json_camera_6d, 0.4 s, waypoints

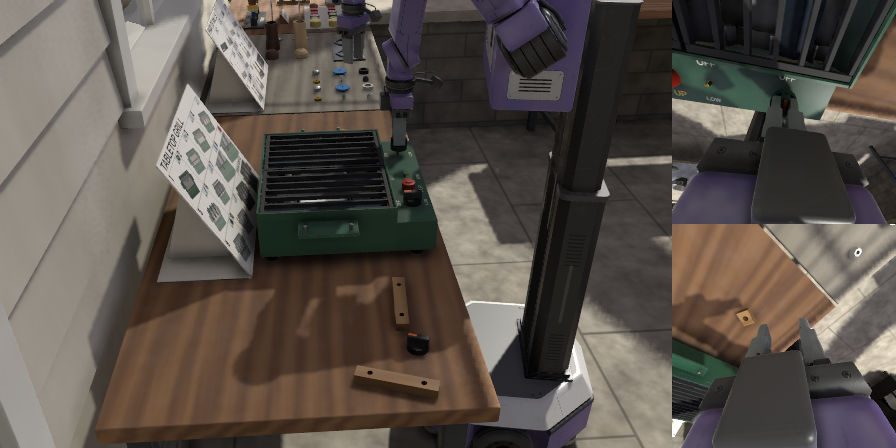R 50 -482 1914, 2 85 53, 59 -44 68, 42. L 150 -205 1591, 2 85 53, -5 -53 85, 11. Base. Camera 814, -2 -84 -53
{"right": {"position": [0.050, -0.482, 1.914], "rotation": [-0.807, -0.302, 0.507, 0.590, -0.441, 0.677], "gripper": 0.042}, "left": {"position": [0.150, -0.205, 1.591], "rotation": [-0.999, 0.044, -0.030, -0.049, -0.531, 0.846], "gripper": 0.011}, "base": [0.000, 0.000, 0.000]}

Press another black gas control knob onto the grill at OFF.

{"right": {"position": [0.051, -0.482, 1.914], "rotation": [-0.807, -0.302, 0.507, 0.590, -0.440, 0.677], "gripper": 0.042}, "left": {"position": [0.151, -0.204, 1.591], "rotation": [-0.998, 0.045, -0.034, -0.053, -0.538, 0.842], "gripper": 0.000}, "base": [0.000, 0.000, 0.000]}
